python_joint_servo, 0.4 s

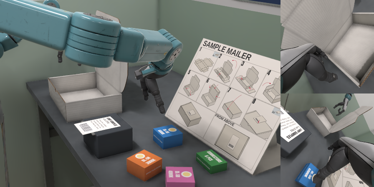R joints 75 65 -81 89 110 -50 -69, 512 -322 121, 17 -5 -98, 24 97 -1, 70, tips 15 -12 123, 15 101 125, 6 43 75. L joints 38 19 -15 102 33 -100 -3, 513 207 130, -21 7 -98, -87 45 22, 41, tips 15 -8 125, 15 -85 125, 6 -44 74. Torso joints 291. Base. Camera -133 -1095 533, 57 74 -36, 79 -61 0
right.servo_j([1.302, 1.141, -1.422, 1.559, 1.926, -0.871, -1.205])
right.gripper.move(0.070)
right.move_thumb(0.015, -0.012, 0.123)
right.move_index(0.015, 0.101, 0.125)
right.move_middle(0.006, 0.043, 0.075)
left.servo_j([0.668, 0.333, -0.267, 1.773, 0.580, -1.753, -0.055])
left.gripper.move(0.041)
left.move_thumb(0.015, -0.008, 0.125)
left.move_index(0.015, -0.085, 0.125)
left.move_middle(0.006, -0.044, 0.074)
torso.move(0.291)
base.move(0.000, 0.000, 0.000)

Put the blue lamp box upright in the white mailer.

right.servo_j([1.240, 1.097, -1.410, 1.325, 2.059, -0.895, -1.490])
right.move_thumb(0.016, -0.012, 0.123)
right.move_index(0.015, 0.106, 0.123)
left.servo_j([0.667, 0.290, -0.302, 1.815, 0.368, -1.838, 0.216])
left.move_middle(0.006, -0.044, 0.075)
